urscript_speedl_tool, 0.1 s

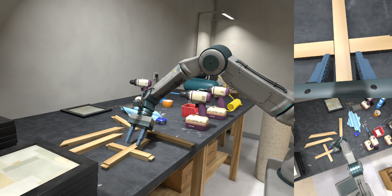R -47 362 839, -33 78 -53, -86 -1 52, 45. Base. Camera 402, 1 20 98, 100 -3 0

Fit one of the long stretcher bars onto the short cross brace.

speedl(in_tool([0.197, 0.039, 0.052, -0.14, 0.18, 0.09]), a=5)
rq_move(140)
set_base([0.000, 0.000, 0.00])
